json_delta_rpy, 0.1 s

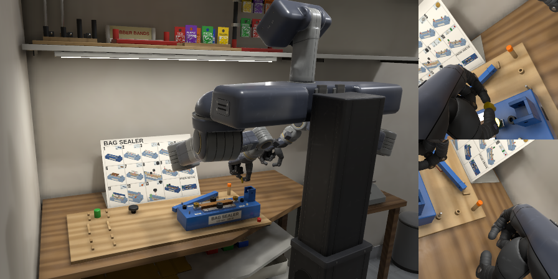R 484 -317 179, 1 0 -100, 85 53 1, 10, tips 17 30 107, 18 65 108, 7 44 74, -10 40 66, -22 39 60. L 446 -140 156, 1 -1 -100, -100 -7 -1, 2, tips 17 -34 106, 19 -57 108, 7 -45 63, -10 -42 56, -22 -42 51. Base. Camera -609 642 657, 83 -49 -25, -50 -86 3

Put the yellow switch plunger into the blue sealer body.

{"left": {"position": {"x": -1.9, "y": 1.0, "z": -13.5}, "rotation": {"roll": -0.1, "pitch": 0.1, "yaw": 2.6}, "grip": 0.00}}
